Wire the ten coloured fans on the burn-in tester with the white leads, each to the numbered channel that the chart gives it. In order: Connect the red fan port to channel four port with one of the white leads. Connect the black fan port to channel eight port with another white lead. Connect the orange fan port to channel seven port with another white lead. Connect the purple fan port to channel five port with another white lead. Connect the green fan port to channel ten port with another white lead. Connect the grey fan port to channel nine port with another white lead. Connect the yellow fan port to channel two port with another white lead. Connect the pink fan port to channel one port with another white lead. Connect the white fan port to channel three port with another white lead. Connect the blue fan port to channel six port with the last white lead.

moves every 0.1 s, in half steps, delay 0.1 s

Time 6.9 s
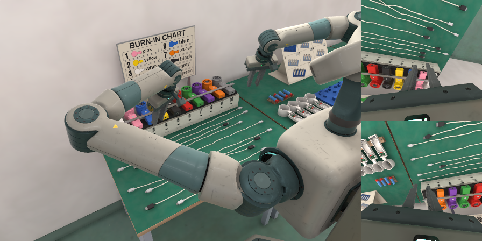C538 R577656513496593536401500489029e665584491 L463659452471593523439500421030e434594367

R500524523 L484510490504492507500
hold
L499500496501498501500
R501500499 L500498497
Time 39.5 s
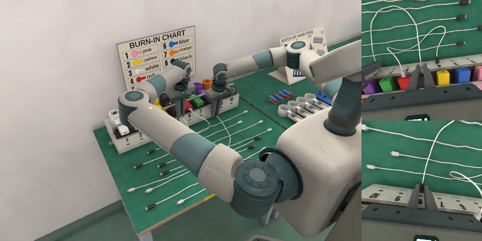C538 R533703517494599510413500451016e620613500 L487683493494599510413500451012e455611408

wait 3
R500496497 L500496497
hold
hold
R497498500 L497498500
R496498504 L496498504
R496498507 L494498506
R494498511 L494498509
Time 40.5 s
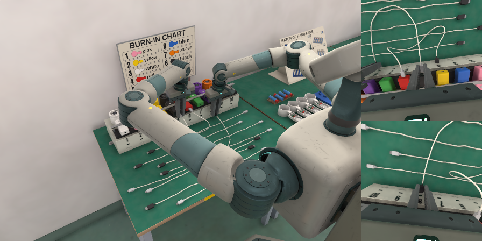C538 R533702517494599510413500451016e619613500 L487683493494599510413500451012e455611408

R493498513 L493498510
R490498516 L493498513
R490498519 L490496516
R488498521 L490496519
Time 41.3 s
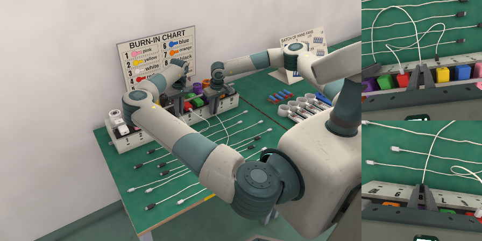C538 R531702521495599509413500451016e616614499 L485683495495600508413500451012e457611411

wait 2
R494498509
R499498501 L499496501
R503498494 L503496494
hold
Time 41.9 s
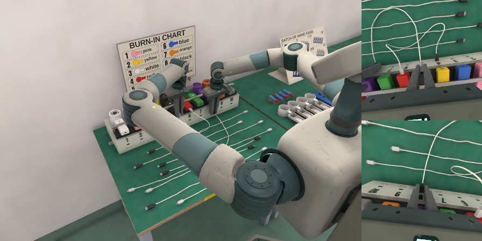C538 R531702521495599509413500451016e616614499 L485683495495600508413500451012e457611411

R501498493 L501496493
L503496494
hold
hold
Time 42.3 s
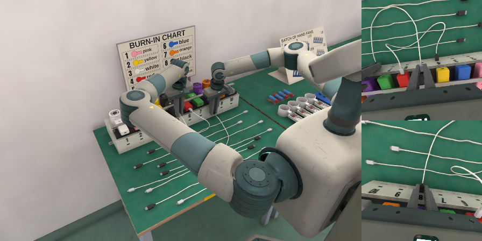C538 R531702521494599510413500451016e617614500 L485684495495599510413500451012e456611410

R501498496500500500513 L501496496500500500513
R500496497 L500494497
R501488499 L500488497
R501478499 L503478497
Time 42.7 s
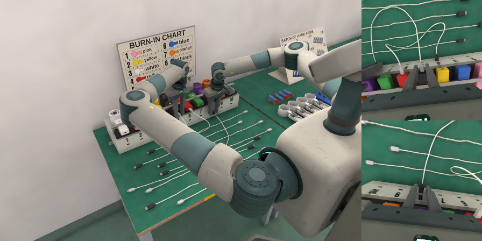C538 R531702520494599511413500451029e617614499 L485683495494599510413500451025e456611409

R504460493 L507462490
R507440487 L508448480
R512416479 L500446466499492501500
R518396473e518440496 L490456456497482500500
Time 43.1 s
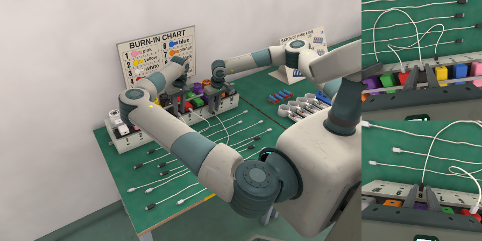C538 R532698520494599510413500451029e618611499 L486679494494599510413500451025e456608409

R526384470e528432494 L475472454499470499500
R535384473499504499500e532432492 L470484459497460497500
R541408484499516499500 L464494462497454497500
R545438497496530499500 L464498465497450497500
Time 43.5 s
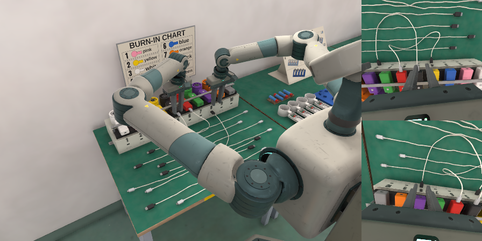C538 R535681516494599511413500451029e623601499 L483673488494599509420500440025e452605404

R547468506496542499500 L466500467497450497500e486494480
R547484512496548499500 L466500467497450497500
R547494515496550499500 L466500467497450497500
R547498515496552499500 L463500467497450497503
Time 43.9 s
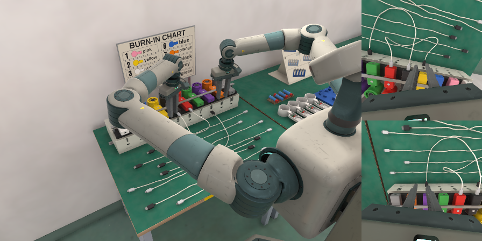C538 R542674516496599510405499469029e629596498 L478673483493600506439500421025e449604400

R548500516496552499500 L463500467497450497500
R548500519496552499500 L463500467499450496500
R548500519496550499500 L464500465499448496500
R548500519494550500500e524500501 L464500465500448497500
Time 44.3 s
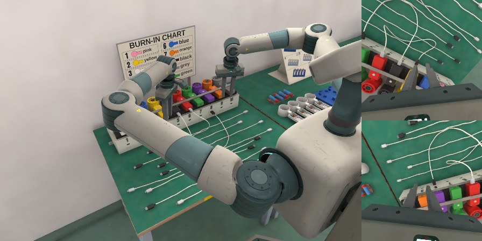C538 R549674519499600508400500496029e633596498 L472674478494600502463500407028e446604396

R547500518496550501500e524500501 L464500465500450497500
R547500518496550501497e528498500 L463500467500450497500
R548500516497552500497 L463500467499450496500
R547500518497550500500 L463500467499450496500
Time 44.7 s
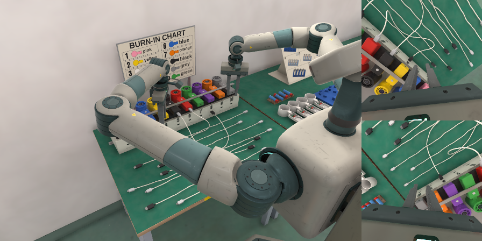C538 R558674523501600505404500527026e640595498 L465674472496600501493501400028e442604389

R547500518496550501500 L463500467500450497500
R547502518497550503500 L463500467500450497500
R548502516497552503500 L466500467501450496500
R548502516497552503500 L466504467501450496503
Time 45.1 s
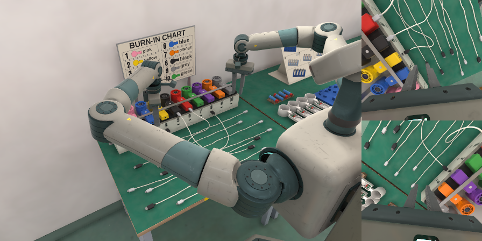C538 R564674525501600503413500549026e644595498 L460674468497600500517500402028e440605385

R547500518497550503500 L466514467501452496500
R547502518497550503500 L464530468501456499500
R547512518497548503500 L473564476501470499500e487530482
R545528516497544503500 L483596483e491544494
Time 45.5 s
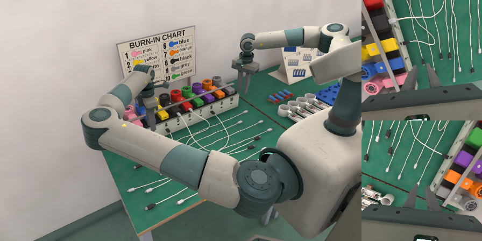C538 R571675528500600501430499571026e650596498 L454676463500600500543500409031e436606379

R536562512499532501500e516528504 L493616490500494500500
R524596510e503544508 L497620494
R513618504e490558513 L496606496
R507620501e487562513 L494590494
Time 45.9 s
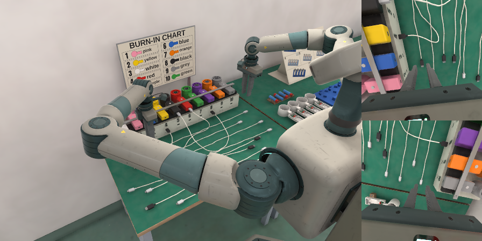C538 R577683531500600500445500584026e655600498 L452692461500600500549500413031e435613378

R506610500e487554510 L493566493
R506590500e486548509 L493546493
R507566501
R509546503
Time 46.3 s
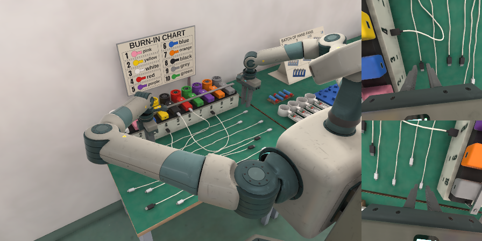C538 R578701531500600500446500584026e653608500 L451705460500600500549500413031e435619378

R507526501 L500502497
hold
hold
hold
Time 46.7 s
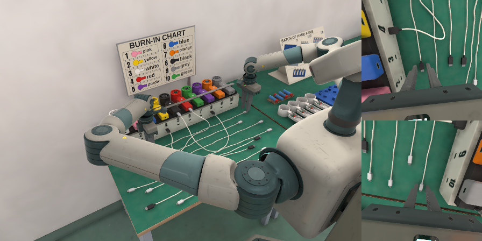C538 R579707532500600500446500584026e653611500 L451707460500600500549500413031e435620378

hold
R501504499500504500500 L501504499500500500497
R503510497500506500497 L501510499
R503518497500508500500 L501518499500502500500
R501522499500508500500 L500522500
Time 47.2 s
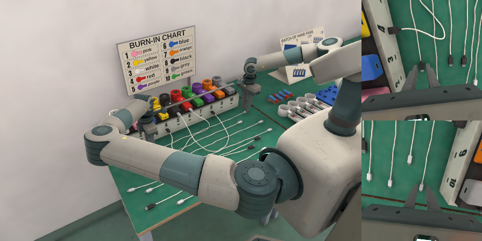C538 R579708532500600500448500585026e653612500 L451708460500600500549500413028e435621378

R500520497 L500522500
R500518497500504500500 L500518500
hold
R501506499
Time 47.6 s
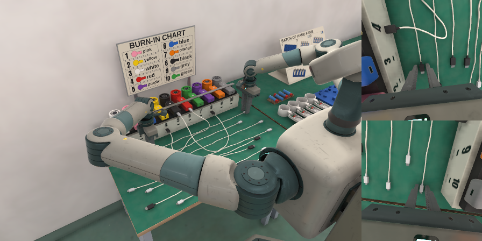C538 R579711532500600500450500587023e653613500 L450711460500600500548500412028e435622379

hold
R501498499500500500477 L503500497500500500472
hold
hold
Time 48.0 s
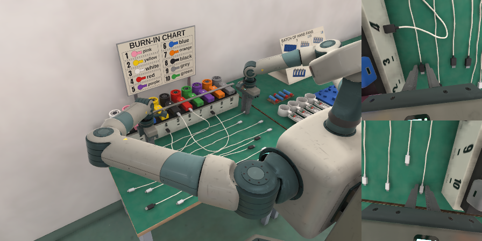C538 R579712532500600500451500587012e653614501 L450712460500600500548500412016e435623379

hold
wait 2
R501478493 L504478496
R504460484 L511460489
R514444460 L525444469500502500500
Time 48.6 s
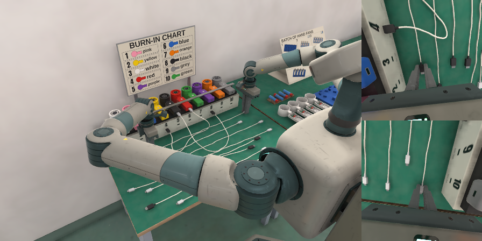C538 R579712532500600500450500587012e653614501 L451711460500600500548500412016e435623379

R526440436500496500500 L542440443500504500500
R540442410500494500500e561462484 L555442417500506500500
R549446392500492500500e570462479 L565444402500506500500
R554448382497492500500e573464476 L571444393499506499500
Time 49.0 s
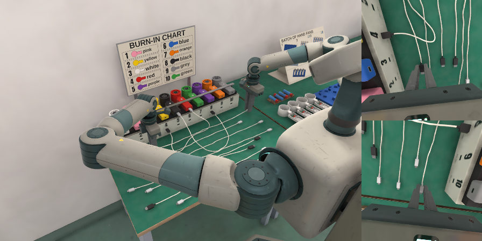C538 R582703524500600501449499586013e660608499 L456703453499600500547501412016e433618372

R558448378497492500500 L573446387499508499500
R558448378497492500500 L573446387499508499500
R556448379499492499500 L575448389499508499500e486472437
R549444389499492499500 L581444400497508497500
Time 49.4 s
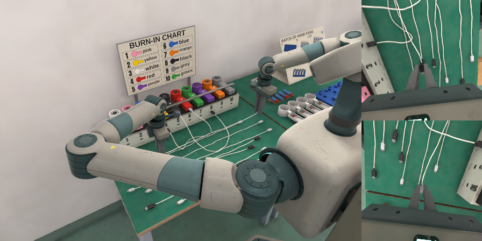C538 R590695506499600501446499584012e672603495 L467695437499600501543501410016e429614361

R537440405499488499500 L587446417497510497500
R515446445497478500500e515472487 L581452456497518497500
R494456483499466499500 L568464493499524499500
R479468513499456499500 L553476523499528499500
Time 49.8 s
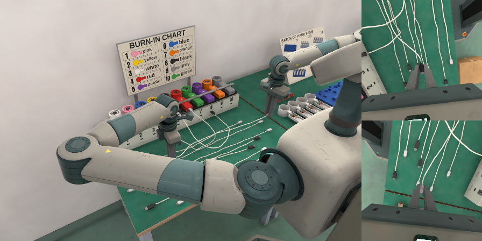C538 R597686491499600501440499580012e680599491 L480686423500600501538501408016e429610355

R472476529499450499500 L542484540499528499500
R472482531499454499500 L539486560500534500500
R476486530500458500500 L542486574500540500500
R478488529501462501500 L545486589500548500500e538490601
